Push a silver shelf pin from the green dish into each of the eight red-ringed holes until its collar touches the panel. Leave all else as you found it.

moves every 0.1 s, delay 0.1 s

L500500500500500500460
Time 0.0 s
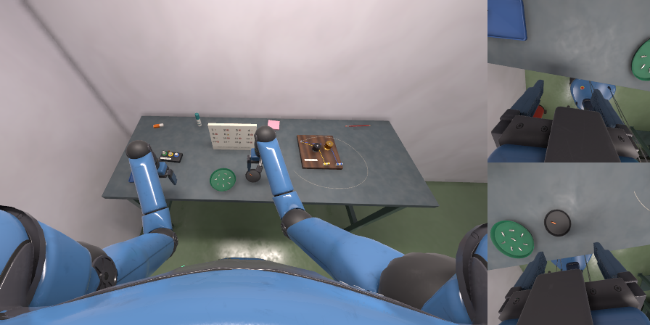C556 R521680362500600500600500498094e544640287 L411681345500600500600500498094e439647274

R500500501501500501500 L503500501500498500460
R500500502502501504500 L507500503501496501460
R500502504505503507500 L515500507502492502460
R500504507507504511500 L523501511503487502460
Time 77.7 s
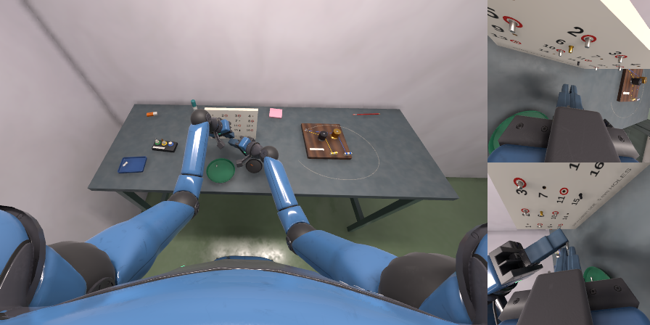C556 R486664391431538561547588499004e548645278 L488663399544581539588453497009e454635300

R500500498 L499498503
R500500493 L497495509
R507500498500501500500 L491498505501499503496
R518499512501502500500 L481506493503499509500
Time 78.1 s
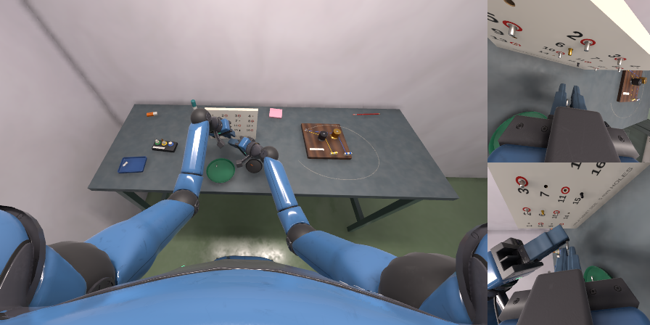C556 R486664390430538561547588499004e548645277 L487662401544581538588453497014e454634301

R521497525501502500500 L475514480505498514500
R516497532501503500500 L477519471506498516500
R509498531501503500500 L480522466506498517500
R504499524501502500500 L480523464507498517500
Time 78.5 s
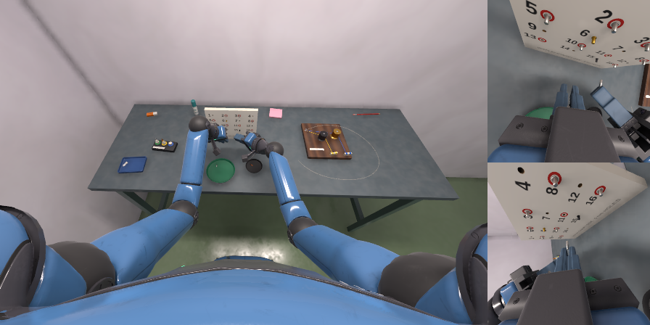C556 R493663400432536564547588499004e549642284 L478667394528585545596471497009e454640291

R501500515 L482521467506499516500
R501500508 L485517472505499514500
R500499503 L489512480504499510500
R500500501 L494508488502499506500
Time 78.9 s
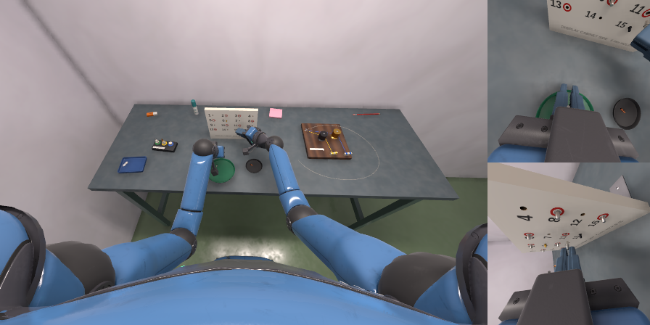C556 R494663407433536565547589499004e548639290 L470676379506585553600494498009e453648272

L498504495
R500500500
hold
hold
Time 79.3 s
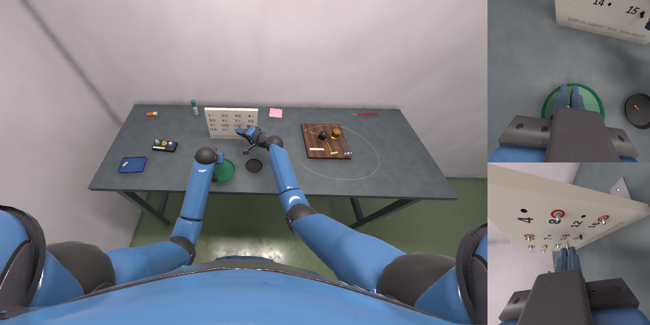C556 R494663408433536566547589499004e548639291 L469679376501584555600500498009e453649268

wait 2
L500500499
L500499499
L500499499
hold
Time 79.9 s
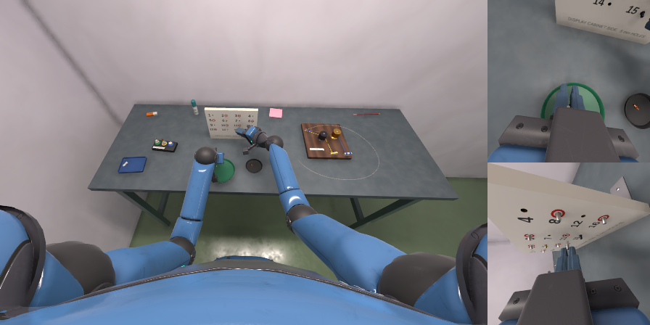C556 R494663408433536565547589499004e548639291 L469679376501584554600500498009e453649268

L500500499
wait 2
R500500502 L499504499500499500500
R500500504 L499507498
R500499505 L499508498500498500500
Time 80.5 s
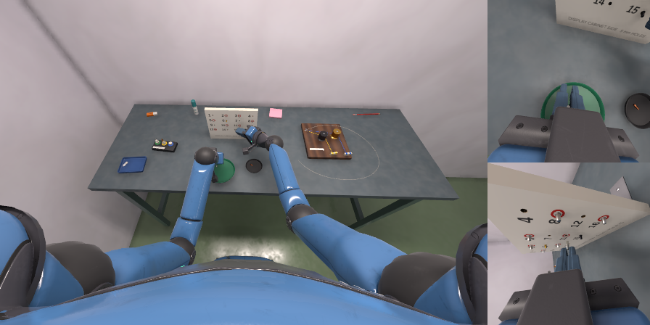C556 R494663408433536565547588499004e548638291 L468679376501584554600500499009e453649268

R501499505 L500507499
R501500505 L500505500
R500500505 L500503500
R500499505 L500501500500499500500
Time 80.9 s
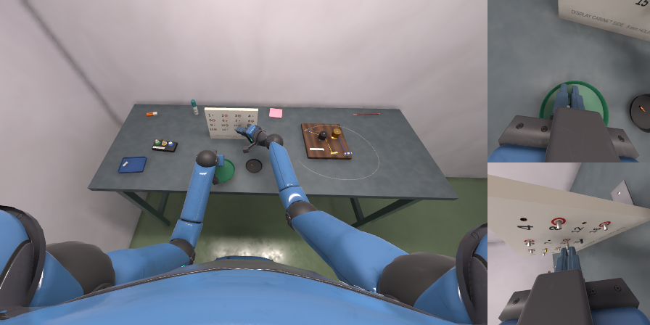C556 R494663410433536565546589499004e548637293 L468682375500584554600500501009e453649266

R500500505
R500500507
R500499508
R500499506501501499500
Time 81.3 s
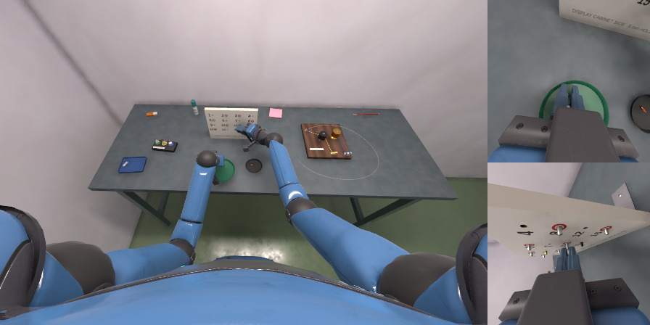C556 R494663412433536565546589499004e547636296 L468683375499584554600500502009e453649267

hold
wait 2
R500499504
L500501501
L500501502
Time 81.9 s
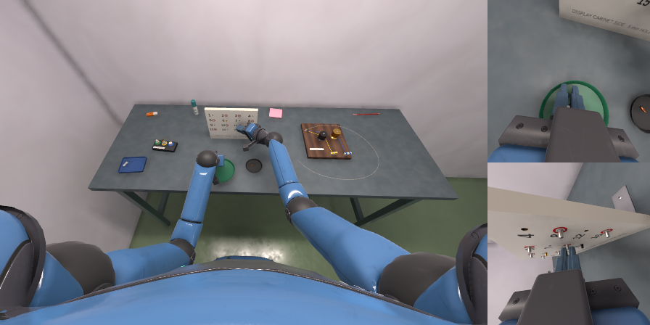C556 R494663413434536566547588499004e547635296 L468683376499584554600500502009e453649267

hold
L500501501
hold
hold
R500499503500501501510 L500503501
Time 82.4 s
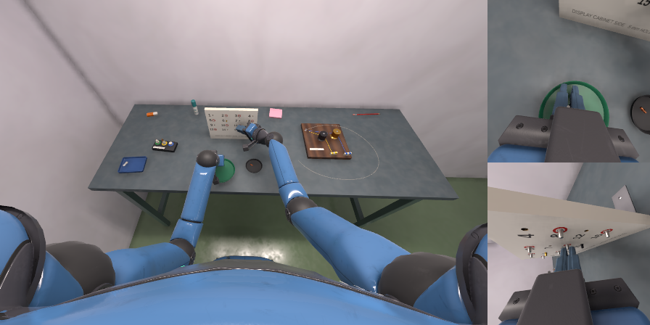C556 R494663413434536566547588499004e547635296 L468683376499584554600500502009e453649267

R500499502 L500506501
L500505500
L500502500
hold
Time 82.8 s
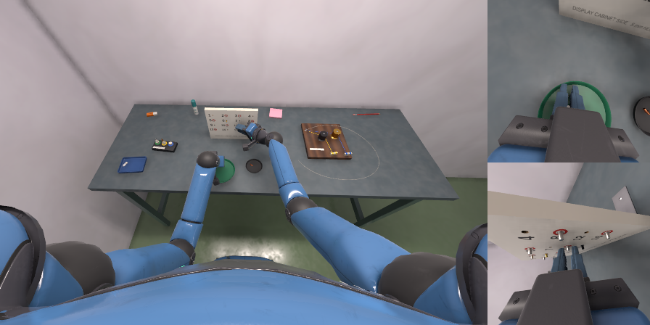C556 R494663413434536566547588499014e547635296 L468685375499584554600500502009e453649266

L500500499500500500491
L500500499
hold
hold
